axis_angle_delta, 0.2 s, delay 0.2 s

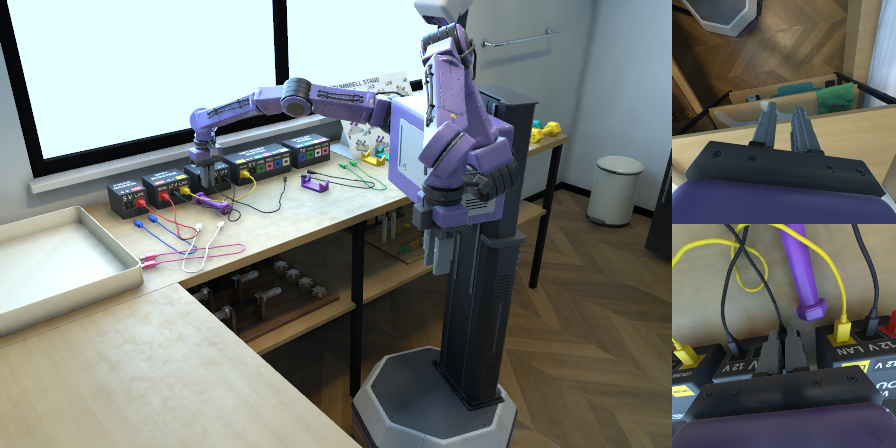R 593 -557 57, 2 -5 -100, 94 35 0, 11. L 331 485 276, 0 0 -100, 0 100 0, 24. Base. Camera 802 1270 801, -30 -84 -45, -94 34 0

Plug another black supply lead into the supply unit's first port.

right position: -0.1 0.2 0.0; gripper: 2.1
left position: -0.1 0.1 0.0
base: 0.0 0.0 0.0
